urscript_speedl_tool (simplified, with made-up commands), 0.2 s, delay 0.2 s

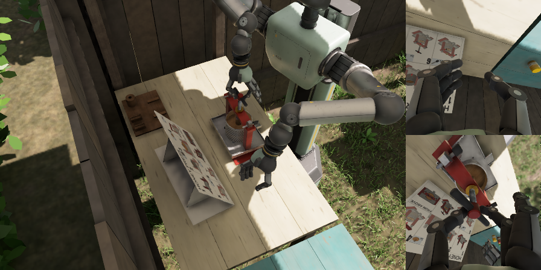R 114 1083 983, 2 98 -20, 99 -5 -13, 17, tips 0 -17 144, 23 80 145, 0 17 146, -23 82 144. L 142 1144 617, -33 91 -24, 59 0 -81, 43, tips 0 31 145, 23 -29 146, 0 -29 146, -23 -29 146. Base. Camera 1366, -3 81 59, 100 4 0

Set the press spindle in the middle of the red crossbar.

right: speedl(in_tool([-0.001, -0.003, -0.002, 0.00, 0.00, 0.00]), a=5)
right: rq_move(213)
right: set_thumb([0.000, -0.009, 0.001])
right: set_index([0.000, 0.000, 0.000])
right: set_middle([0.000, 0.006, -0.007])
right: set_ring([0.000, 0.000, 0.000])
left: speedl(in_tool([-0.001, 0.001, 0.002, 0.00, 0.00, 0.00]), a=5)
left: rq_move(169)
left: set_thumb([0.000, 0.000, 0.000])
left: set_index([0.000, 0.000, 0.000])
left: set_middle([0.000, 0.000, 0.000])
left: set_ring([0.000, 0.000, 0.000])
set_base([0.000, 0.000, 0.00])
